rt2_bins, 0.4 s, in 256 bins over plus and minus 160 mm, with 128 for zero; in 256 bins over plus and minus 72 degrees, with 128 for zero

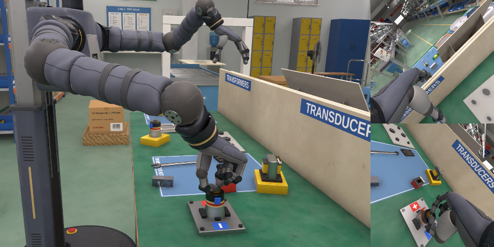R 524 -594 61, 0 0 -100, 78 62 0, 2, tips 18 34 106, 20 57 108, 7 45 63, -10 43 55, -22 42 50. L 616 89 284, 0 0 -100, -100 0 0, 96, tips 15 12 123, 21 -106 124, 4 -106 125, -13 -107 122, -28 -104 102. Base. Camera 463 -1218 358, -1 97 -24, 100 2 2

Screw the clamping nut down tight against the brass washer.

0 128 129 128 128 128 151 255 128 128 128 128 128 128 128 128 128 128 128 128 128 128 128 128 128 128 128 128 128 0 128 128 128 128 128 128 128 128 128 128 128 128 128 128 128 128 128 128
